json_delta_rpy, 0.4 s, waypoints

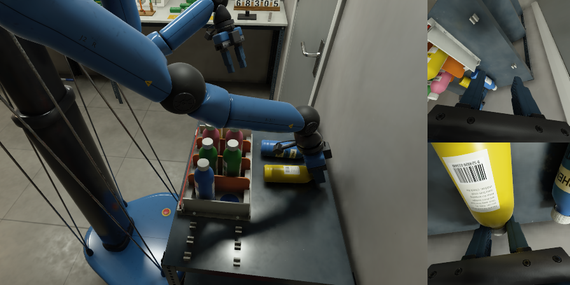R 685 -32 893, 39 2 -92, -5 100 -1, 29. L 417 299 1052, 35 -35 -87, 71 71 0, 46. Base. Camera 442 -555 1517, -9 71 -70, 99 12 -2

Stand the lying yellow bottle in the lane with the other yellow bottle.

{"right": {"position": {"x": -26.3, "y": -1.3, "z": 72.4}, "rotation": {"roll": -0.4, "pitch": 11.4, "yaw": 0.0}, "grip": 0.27}, "left": {"position": {"x": -0.2, "y": 0.0, "z": 0.1}}, "base": {"forward": 0.1, "left": 0.0, "turn_left": 0.0}}
